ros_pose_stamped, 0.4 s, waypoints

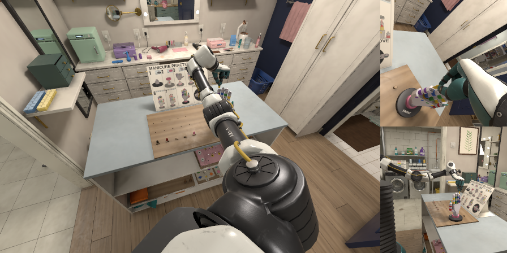R 420 -734 256, -19 -14 -97, -7 -99 16, 0, tips 16 41 124, 17 53 125, 7 45 63, -11 43 56, -22 42 50. Base. Head -48 46. Camera 56 -66 677, 45 -51 -73, -74 -67 1
pose: {position: {x: 0.4197, y: -0.7336, z: 0.2560}, orientation: {x: 0.992, y: -0.042, z: -0.094, w: 0.075}}
gripper: {position: 0.0000}
thumb: {thumb_x: 0.0156, thumb_y: 0.0409, thumb_z: 0.1237}
index: {index_x: 0.0171, index_y: 0.0528, index_z: 0.1251}
middle: {middle_x: 0.0067, middle_y: 0.0451, middle_z: 0.0629}
ring: {ring_x: -0.0105, ring_y: 0.0433, ring_z: 0.0557}
little: {little_x: -0.0220, little_y: 0.0416, little_z: 0.0505}
base: {forward: 0.0000, left: 0.0000, turn_left: 0.000}
head: {pan: -0.836, tilt: 0.799}

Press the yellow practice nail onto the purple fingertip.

pose: {position: {x: 0.4179, y: -0.7305, z: 0.2437}, orientation: {x: 0.992, y: -0.061, z: -0.088, w: 0.065}}
thumb: {thumb_x: 0.0173, thumb_y: 0.0516, thumb_z: 0.1199}
index: {index_x: 0.0185, index_y: 0.0429, index_z: 0.1212}
middle: {middle_x: 0.0068, middle_y: 0.0443, middle_z: 0.0634}
ring: {ring_x: -0.0103, ring_y: 0.0427, ring_z: 0.0557}
little: {little_x: -0.0215, little_y: 0.0416, little_z: 0.0504}
head: {pan: -0.833, tilt: 0.799}
